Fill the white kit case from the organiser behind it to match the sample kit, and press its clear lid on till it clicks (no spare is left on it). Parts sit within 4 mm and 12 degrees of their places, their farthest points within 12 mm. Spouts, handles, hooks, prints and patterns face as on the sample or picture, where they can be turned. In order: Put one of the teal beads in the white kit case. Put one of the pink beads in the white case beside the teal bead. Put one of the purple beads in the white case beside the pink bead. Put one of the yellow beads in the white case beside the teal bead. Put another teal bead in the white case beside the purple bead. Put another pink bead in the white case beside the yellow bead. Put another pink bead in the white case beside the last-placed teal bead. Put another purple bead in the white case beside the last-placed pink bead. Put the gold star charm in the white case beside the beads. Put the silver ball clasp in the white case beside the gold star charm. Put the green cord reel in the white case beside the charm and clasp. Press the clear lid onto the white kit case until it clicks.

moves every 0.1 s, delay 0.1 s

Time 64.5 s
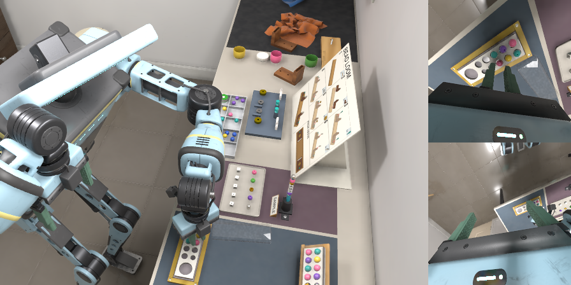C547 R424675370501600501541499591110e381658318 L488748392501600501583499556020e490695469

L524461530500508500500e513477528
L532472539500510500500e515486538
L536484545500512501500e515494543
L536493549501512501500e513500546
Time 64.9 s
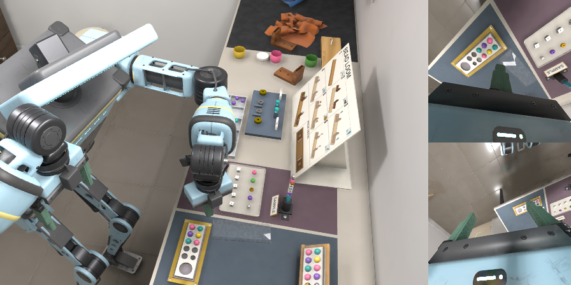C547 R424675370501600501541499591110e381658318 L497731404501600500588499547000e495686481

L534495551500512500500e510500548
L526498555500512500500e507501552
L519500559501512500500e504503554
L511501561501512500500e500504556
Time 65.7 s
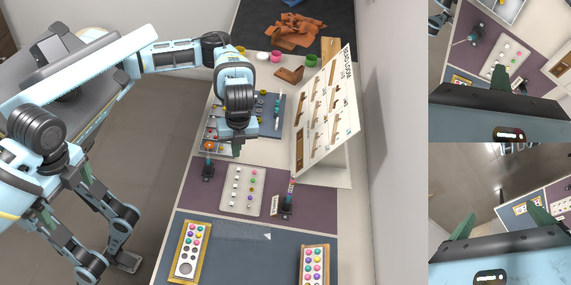C547 R424675370501600501541499591110e381658318 L513729458500600500600500509000e495688535

L494500561501512500500
L491503561501512500500
L489507560501512501500
L489513558500509501500
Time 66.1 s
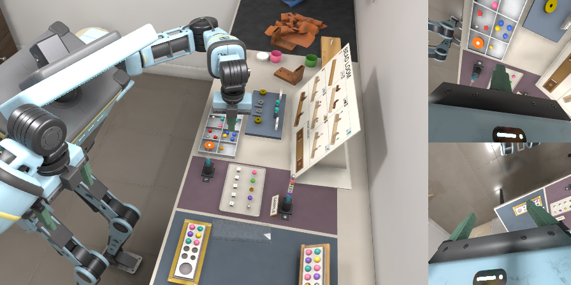C547 R424675370501600501541499591110e381658318 L510730481500600500600500493000e486690553

L490520554500505500500
L492530540
L495535525501501500500
L498531512
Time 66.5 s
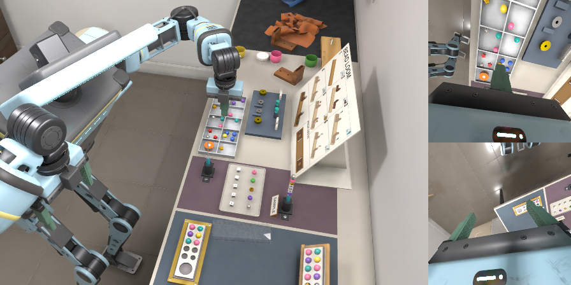C547 R424675370501600501541499591110e381658318 L505741505500600500599500483000e468692573

L500522505500501500500
L500511501
L500503500
hold
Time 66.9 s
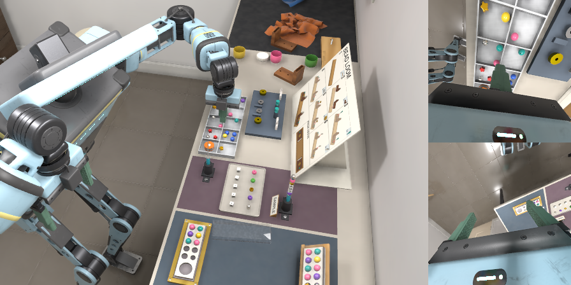C547 R424675370501600501541499591110e381658318 L505749507500600501598500482000e467693574

hold
L500506500
L500511499
L500512499
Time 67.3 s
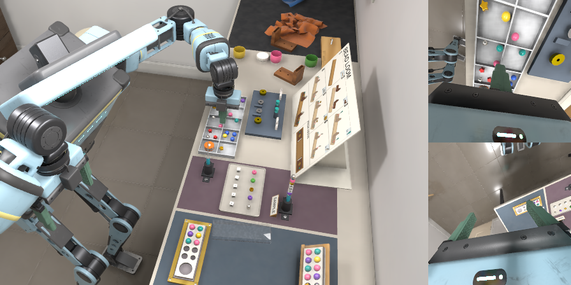C547 R424675370501600501541499591110e381658318 L505751507500600501598500482000e467694574

L499509500
L497505501
L494502501
L491501502
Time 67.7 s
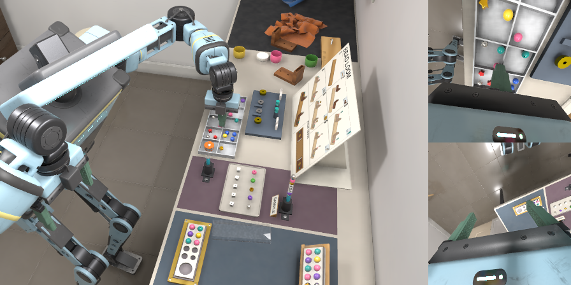C547 R424675370501600501541499591110e381658318 L503753507500600501598500482000e466694574

L489501503
L489501503
L490501502
L492501502
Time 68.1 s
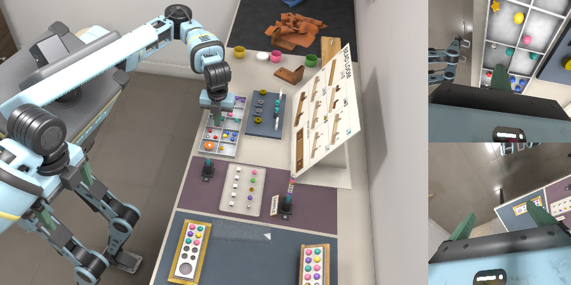C547 R424675370501600501541499591110e381658318 L499753508500600500598500482000e464694576

L495501502
L497498501
L499496500
L502496500
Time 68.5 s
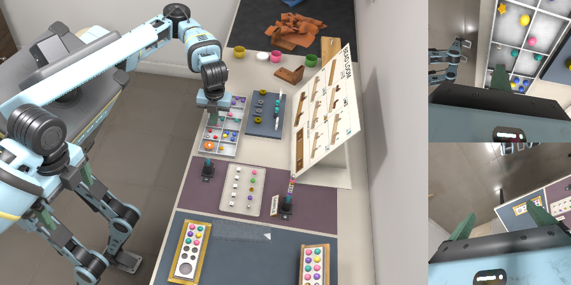C547 R424675370501600501541499591110e381658318 L497753509500600500598500482000e463693577

L505497499500500500520
L505498499
L504499499
hold
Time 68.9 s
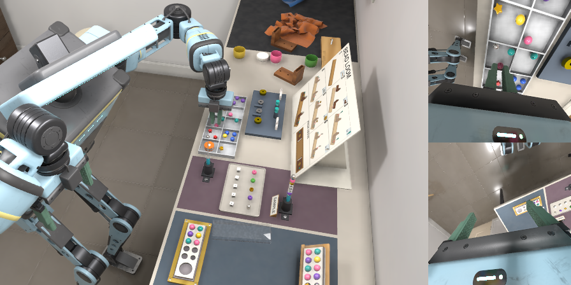C547 R424675370501600501541499591110e381658318 L499752508500600501598500482020e464693576

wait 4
L500501501
L500502502
L500503502
L500503501
